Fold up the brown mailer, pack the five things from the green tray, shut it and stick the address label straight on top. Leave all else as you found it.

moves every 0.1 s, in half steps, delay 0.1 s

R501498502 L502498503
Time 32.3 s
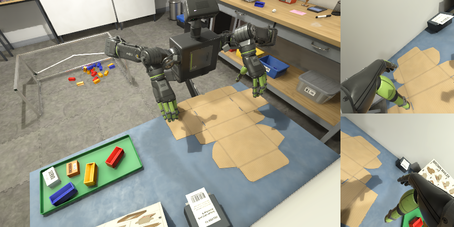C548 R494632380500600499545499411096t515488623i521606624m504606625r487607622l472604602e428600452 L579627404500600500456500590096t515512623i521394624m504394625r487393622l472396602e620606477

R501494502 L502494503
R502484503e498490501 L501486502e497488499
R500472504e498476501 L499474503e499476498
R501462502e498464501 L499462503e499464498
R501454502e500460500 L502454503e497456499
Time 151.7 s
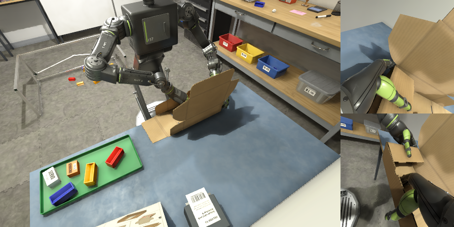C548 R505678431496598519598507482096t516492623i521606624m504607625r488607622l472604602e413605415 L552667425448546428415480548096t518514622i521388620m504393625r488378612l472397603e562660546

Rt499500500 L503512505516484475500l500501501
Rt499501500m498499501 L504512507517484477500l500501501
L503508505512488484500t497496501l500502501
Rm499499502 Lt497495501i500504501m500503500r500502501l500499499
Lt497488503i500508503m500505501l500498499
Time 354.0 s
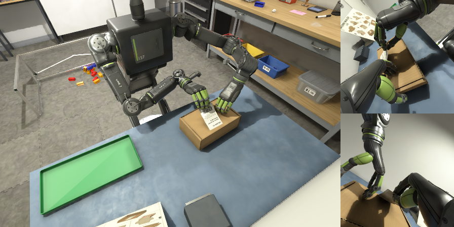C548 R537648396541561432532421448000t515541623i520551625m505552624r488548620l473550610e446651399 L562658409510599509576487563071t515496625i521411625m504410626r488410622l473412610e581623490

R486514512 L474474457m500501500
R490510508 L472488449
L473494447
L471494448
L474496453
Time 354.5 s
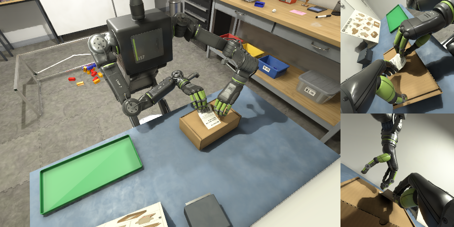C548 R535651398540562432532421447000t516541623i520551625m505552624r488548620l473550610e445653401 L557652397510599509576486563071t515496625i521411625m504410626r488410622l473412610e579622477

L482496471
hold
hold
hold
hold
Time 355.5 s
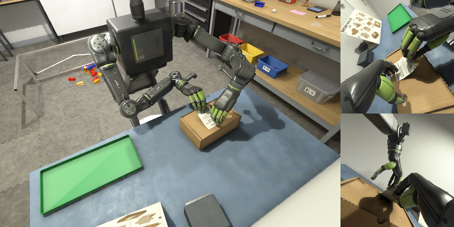C548 R534651398543562434535421449000t516541623i520551625m505552624r488548620l473550610e442653398 L552654389510599509577486563071t515496625i521411625m504411626r488410622l473412610e576623469

R497500504
L498498501
Rt503514495i500488495m500494497
L496500500
R496502500 L493504499
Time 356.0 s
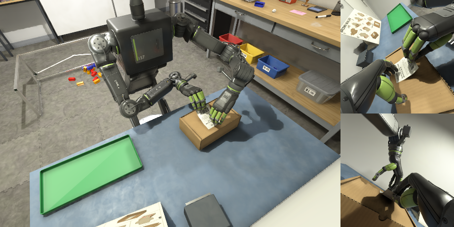C548 R534652398543562434535421449000t516541623i521551625m505552624r488548620l473550610e442653399 L551655389510599509577486563071t515496625i521411625m504411626r488410622l473412610e575623469

R497508502i498490495 L490510499
R497512502 L493512499
R497510502 L496510500
L498508501
R498502501 L498508501
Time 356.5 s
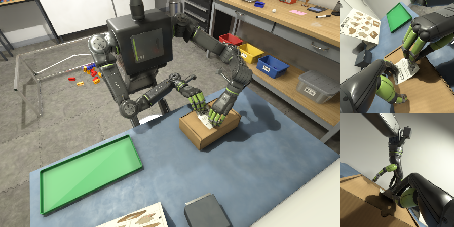C548 R533654398543562434534421449000t516541624i522551625m505552624r488548620l473550610e441654399 L550658389510599509577486563071t515496625i521411625m504411626r488410622l473412610e575625469

L498506501
R498498501 Lm499499500
hold
hold
L498506501
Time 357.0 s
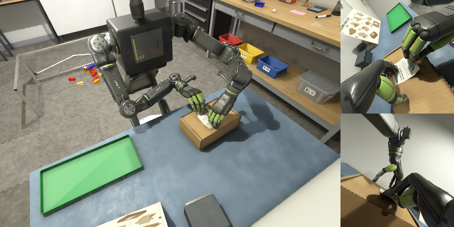C548 R533655398543562434535421449000t516541624i522551625m505552624r488548620l473550610e441654400 L550659388510599508577487563070t515496625i521411625m504412625r488410622l473412610e574625469

Lm499498501
L498506501
Rt502511496i499492497m500496498 Lm499497501
R499496498t501504499i500497499m500499499
Rt500499500i500501500m500501500r500501500l500501500 Lm499496501
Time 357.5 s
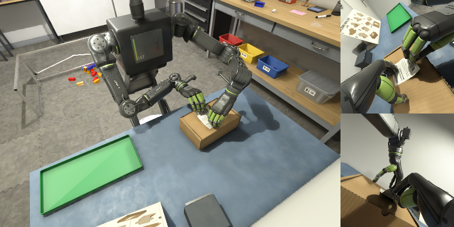C548 R533655399543562434534421449000t516541624i522551625m505552624r488548620l473550610e441654400 L550659388510599508577487563070t515496625i521411625m504412625r488410622l473412610e574625469

R501494497t500497500i500503500m500503500r500504500l500504500
R500494496t500499500i500500499m500500499r500501500l500501500 Lm499495502
R500494496t500498500i500502500m500502500r500502500l500502500
R500496496t500494500i500507500m500506500r500508500l500506500
R501496497t500480500i500518501m500515501r500521501l500523500e502494492 Lm499494501
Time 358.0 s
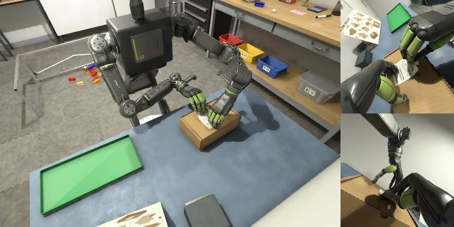C548 R534654398543562434535421449000t516538624i522553624m505554624r488550620l473552610e441653399 L550659388510599508577488563070t515496625i521411625m504412625r488410622l473412609e574625469

R499494498t499478500i500517501m500516502
R493494508t499481499i499511500m499511501l500513499 Lm499493501
R486498519t499489499i499504500r500505500l500504499
R478500530t500498500 Lm499493501
R474500535t500506501 Lm499493501
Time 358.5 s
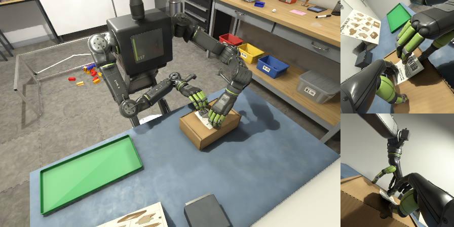C548 R533653399543562434534421449043t515513623i521572625m504572625r488572621l473574609e442653399 L550659388510599508577488563070t515496625i521411625m504412625r488410622l473412609e574625469

R471498539t500508501e489520522
R471498534t500506501e483528530 Lm499492501
R469496522e474530528
R463492500e462524514
R448488467501498502500
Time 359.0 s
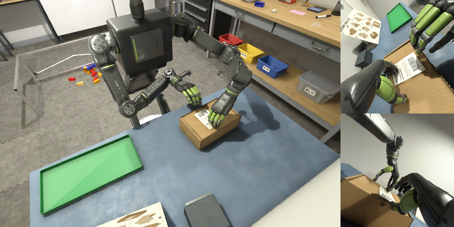C548 R526653408543562434535421449036t515520625i521572625m504572625r488573621l473575609e438659405 L550659388510599507577488563070t515496625i521411625m504411625r488410622l473412609e574625469

R439490435505496504500
R464500410511490517500 Lm500492501
R498512405518486529500e460460435
R509520438514490522500e481470458
R504524479
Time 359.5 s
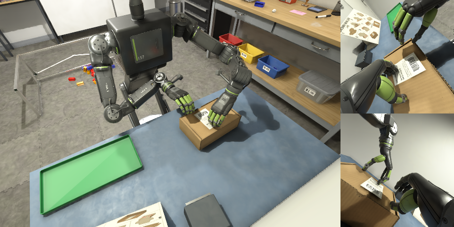C548 R517653391539572442547431446036t515521625i521572625m504572625r488573621l473575609e422656394 L550659388510599508577487563070t515496625i521411625m504411625r488410622l473412609e574625469

R498518501
hold
hold
hold
R498504501t500496500 L474508510
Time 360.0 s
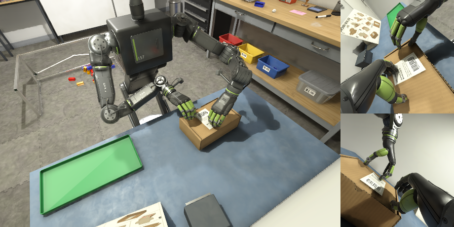C548 R517657388538574445550434445033t515524624i521572625m504572625r488573621l473575609e421655393 L550659388510599507577488563071t515496625i521411625m504411625r488410622l473412609e574625469

R498508501 L453508522
Rt501495500 L449508535
Rt501494501 L458508548
Rt501492501 L465508556m501496501
L473510558m502499501
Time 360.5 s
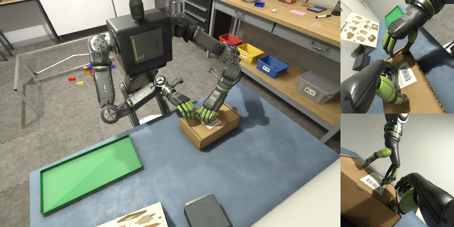C548 R517657389538574445550434445032t515525623i521572625m504572625r488573621l473575609e421655393 L540659396510599507577488563074t515496625i521411625m502405625r488410622l473412609e575627473

Rt501491502 L500508553m502501501
Rt501490502 L528508542m502503501
L544508512m502506501
Rt501489501 L547506481m501508501
Rt501488501 L544506460m499509501
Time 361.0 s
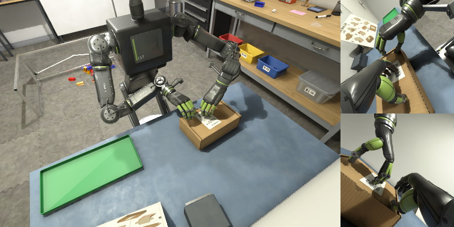C548 R517657389538574445550433445032t515525624i521572625m504572625r488573621l473575609e421655393 L544659404509599507577488563074t515496624i521411625m506405626r488410622l473412609e578627483

L539504451m499506500
Rt501487501 L537504447m498504500
L537502452
Rt501486502 L526488469
R498502501t501486502 L518468492
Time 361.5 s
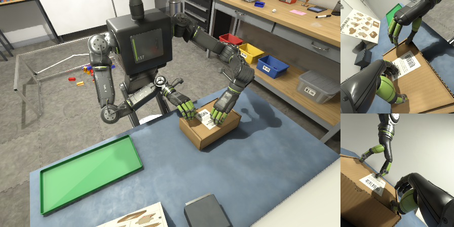C548 R517657388538574445550433445033t515524624i521572625m504572625r488573621l473575609e421655393 L554659391509599508577487562069t515496624i521411625m505414625r488410622l473411609e576626473

R498482501t501486502 L528434521m499498500e518466513
R495458498t501486501 L545410548m500498500e530454534
R475436480 L558414575
R453426457t499506499e466464459 L561432594
R438438438t499510499e435458454 L562444603m500499500
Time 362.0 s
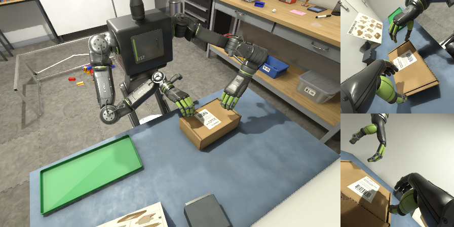C548 R514647385537575445551434445047t516510625i521572625m504572625r488573621l473575609e421653390 L565641403511599508577486563070t515496625i521411625m504411626r488410622l473411609e581617478

R431454426t499510499e416456460 L556454597
R429464421e405454468 L534472561
R433470425e407452476 L510490522
R458482453 L498498501
R484492484
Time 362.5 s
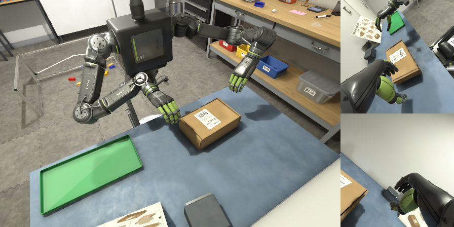C548 R497636366537575445550434445036t515521624i521572625m504572625r488573621l473575609e399640380 L575634419511599509577486563071t515496625i521411625m504411626r488410622l473411609e585612495

hold
hold
hold
hold
R496502500
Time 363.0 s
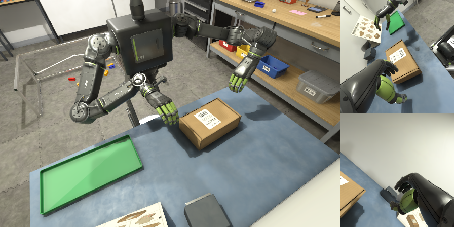C548 R497636365538575445550434445036t515521624i521572625m504572625r488573621l473575609e397639380 L575634419510599509577486563071t515496625i521411625m504411626r488410622l473411609e585612495

hold
R498500501
hold
hold
hold
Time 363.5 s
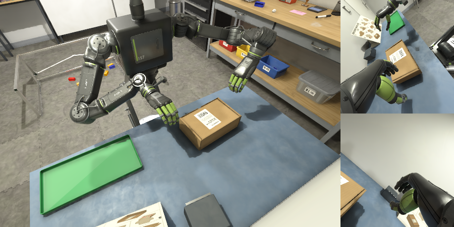C548 R497636365537575445550434444036t515521624i521572625m504572625r488573621l473575609e397639380 L575634419511599509577486563071t515496625i521411625m504411626r488410622l473411609e585612495

hold
hold
hold
hold
hold
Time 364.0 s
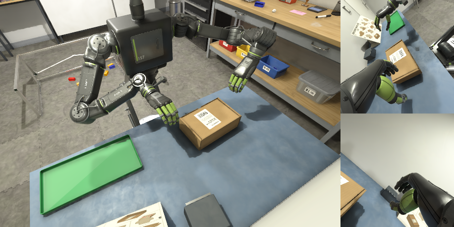C548 R497636365537575445550434445036t515521624i521572625m504572625r488573621l473575609e397639380 L575634419511599509577486563071t515496625i521411625m504411626r488410622l473411609e585612495

hold
hold
hold
hold
hold
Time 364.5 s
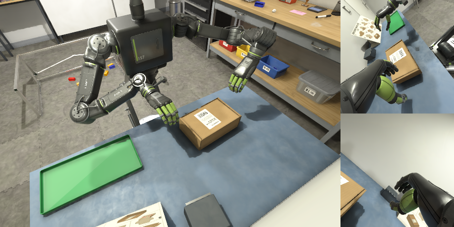C548 R497636365537575445550434445036t515521624i521572625m504572625r488573621l473575609e397639380 L575634419511599509577486563071t515496625i521411625m504411626r488410622l473411609e585612495

done
